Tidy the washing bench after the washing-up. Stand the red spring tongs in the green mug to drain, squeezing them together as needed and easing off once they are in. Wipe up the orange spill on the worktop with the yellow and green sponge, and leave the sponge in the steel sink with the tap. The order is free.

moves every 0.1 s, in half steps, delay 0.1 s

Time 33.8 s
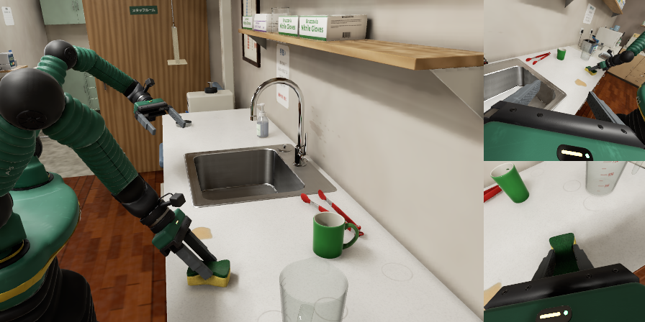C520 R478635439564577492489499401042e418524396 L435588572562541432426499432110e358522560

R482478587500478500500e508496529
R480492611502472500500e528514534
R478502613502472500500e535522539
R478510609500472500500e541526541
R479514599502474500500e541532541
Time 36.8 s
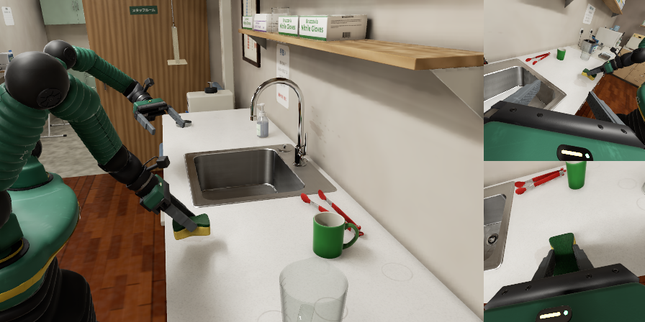C520 R464625474563577513520500402042e416519409 L435587573562540432426499432110e358522560

hold
hold
B507503498
B518508494
B530514490
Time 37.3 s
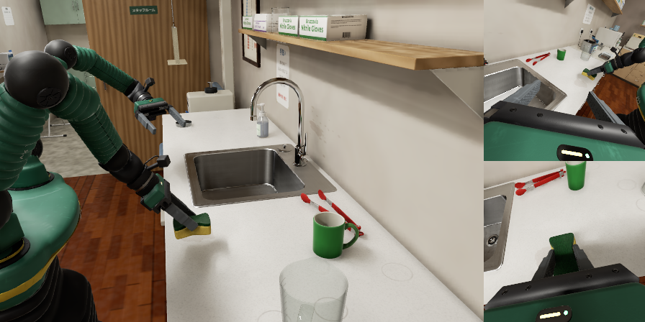C520 R465625474563576513520500402042e416518410 L436587573561541432426499433110e359522560

B541518487
B548521484
B552523483
B554524483
B552522483
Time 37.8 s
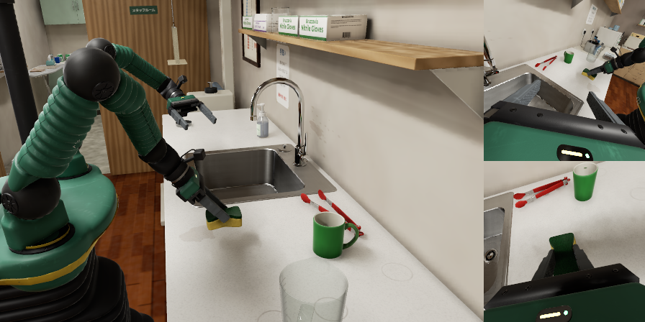C520 R488625486563577509514500401042e433519422 L465588586557541429422499437110e383522576

B546519485
B538516488
B527512491
B514507495
hold
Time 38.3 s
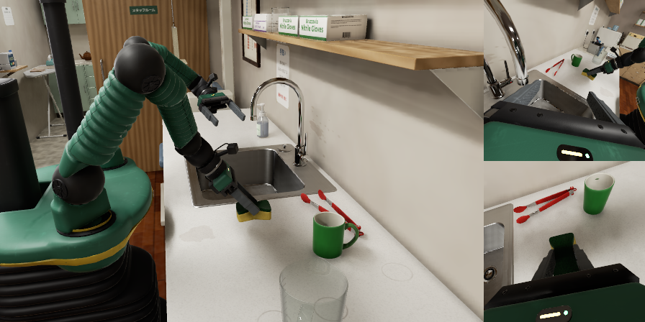C520 R506626494564577506509500400042e449518434 L488588595554541426419498441110e408522589

hold
hold
hold
hold
hold
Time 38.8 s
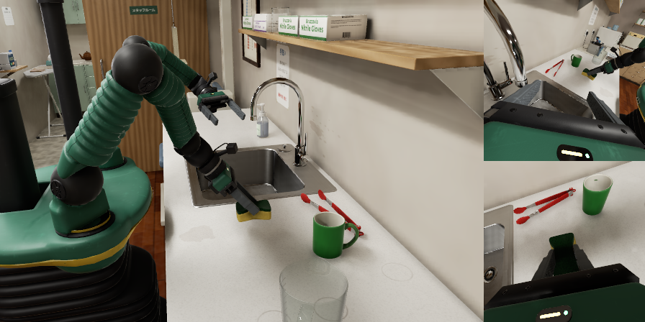C520 R506625493564577506509500400042e450518434 L488587594554541426419499441110e409522590

hold
hold
hold
hold
R499498512500498500500
